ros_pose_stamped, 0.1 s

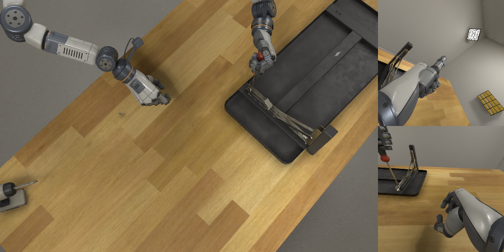R 449 224 101, -19 52 -83, 90 44 7, 9, tips 18 30 106, 18 64 108, 6 43 74, -10 40 66, -22 39 59. L 469 464 265, 67 -74 -2, -74 -67 -2, 0, tips 66 -95 80, 22 -36 65, 5 -33 66, -12 -32 67, -28 -38 70. Camera 956 315 1205, -33 -2 -94, 4 100 -3
right_pose: {position: {x: 0.4494, y: 0.2240, z: 0.1014}, orientation: {x: -0.499, y: -0.816, z: -0.181, w: 0.228}}
right_gripper: {position: 0.0091}
right_thumb: {thumb_x: 0.0178, thumb_y: 0.0295, thumb_z: 0.1065}
right_index: {index_x: 0.0179, index_y: 0.0640, index_z: 0.1079}
right_middle: {middle_x: 0.0062, middle_y: 0.0433, middle_z: 0.0739}
right_ring: {ring_x: -0.0097, ring_y: 0.0398, ring_z: 0.0656}
right_little: {little_x: -0.0215, little_y: 0.0395, little_z: 0.0591}
left_pose: {position: {x: 0.4695, y: 0.4640, z: 0.2652}, orientation: {x: 0.652, y: -0.296, z: 0.641, w: 0.279}}
left_gripper: {position: 0.0000}
left_thumb: {thumb_x: 0.0660, thumb_y: -0.0951, thumb_z: 0.0798}
left_index: {index_x: 0.0218, index_y: -0.0359, index_z: 0.0651}
left_middle: {middle_x: 0.0050, middle_y: -0.0330, middle_z: 0.0664}
left_ring: {ring_x: -0.0117, ring_y: -0.0320, ring_z: 0.0665}
left_little: {little_x: -0.0276, little_y: -0.0381, little_z: 0.0702}

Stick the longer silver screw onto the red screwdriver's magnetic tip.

right_pose: {position: {x: 0.4493, y: 0.2240, z: 0.1014}, orientation: {x: -0.499, y: -0.816, z: -0.181, w: 0.228}}
right_gripper: {position: 0.0096}
right_thumb: {thumb_x: 0.0178, thumb_y: 0.0295, thumb_z: 0.1069}
right_index: {index_x: 0.0181, index_y: 0.0642, index_z: 0.1079}
right_middle: {middle_x: 0.0062, middle_y: 0.0432, middle_z: 0.0733}
right_ring: {ring_x: -0.0098, ring_y: 0.0398, ring_z: 0.0656}
right_little: {little_x: -0.0211, little_y: 0.0395, little_z: 0.0590}
left_pose: {position: {x: 0.4695, y: 0.4640, z: 0.2642}, orientation: {x: 0.652, y: -0.296, z: 0.640, w: 0.279}}
left_thumb: {thumb_x: 0.0641, thumb_y: -0.0960, thumb_z: 0.0801}
left_index: {index_x: 0.0219, index_y: -0.0391, index_z: 0.0594}
left_middle: {middle_x: 0.0052, middle_y: -0.0370, middle_z: 0.0605}
left_ring: {ring_x: -0.0109, ring_y: -0.0335, ring_z: 0.0620}
left_little: {little_x: -0.0277, little_y: -0.0383, little_z: 0.0686}
